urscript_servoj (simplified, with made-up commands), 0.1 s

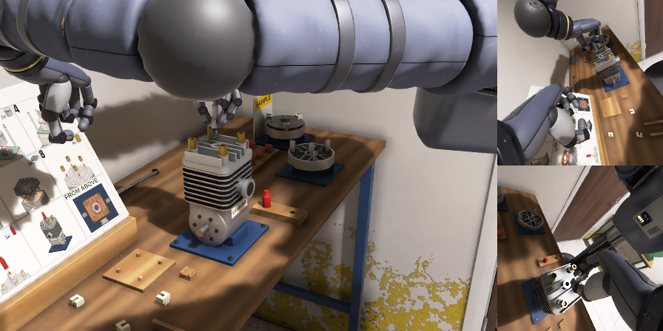R joints 96 4 -103 67 125 -111 -139, 470 -24 1053, -1 0 -100, -92 -39 1, 10, tips 16 35 124, 24 61 125, 7 59 125, -10 43 56, -22 42 51. L joints 97 43 -98 69 130 -73 -68, 599 211 1093, 0 0 -100, -2 100 0, 12, tips 17 -28 106, 17 -67 108, 7 -43 74, -10 -40 66, -22 -39 59. Torso joints 753. Base. Camera 176 841 1380, 24 -88 -42, -97 -25 -1
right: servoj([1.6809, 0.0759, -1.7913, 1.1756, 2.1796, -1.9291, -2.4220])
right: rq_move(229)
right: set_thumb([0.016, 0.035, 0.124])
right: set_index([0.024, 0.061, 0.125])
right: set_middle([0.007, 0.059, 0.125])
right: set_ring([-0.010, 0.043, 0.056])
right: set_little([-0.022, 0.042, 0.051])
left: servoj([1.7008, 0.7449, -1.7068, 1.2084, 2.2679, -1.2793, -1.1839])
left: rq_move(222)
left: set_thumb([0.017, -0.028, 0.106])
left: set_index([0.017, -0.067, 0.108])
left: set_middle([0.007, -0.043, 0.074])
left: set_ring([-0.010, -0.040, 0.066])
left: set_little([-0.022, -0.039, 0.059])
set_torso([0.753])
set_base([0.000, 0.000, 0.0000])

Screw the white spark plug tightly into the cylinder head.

right: servoj([1.6780, 0.0702, -1.7952, 1.1766, 2.1705, -1.9291, -2.4236])
right: rq_move(255)
right: set_thumb([0.016, 0.046, 0.121])
right: set_index([0.023, 0.055, 0.123])
right: set_middle([0.006, 0.054, 0.123])
right: set_ring([-0.010, 0.044, 0.056])
left: rq_move(221)
left: set_index([0.017, -0.067, 0.107])
left: set_little([-0.021, -0.039, 0.059])
set_base([0.000, 0.000, 0.0001])
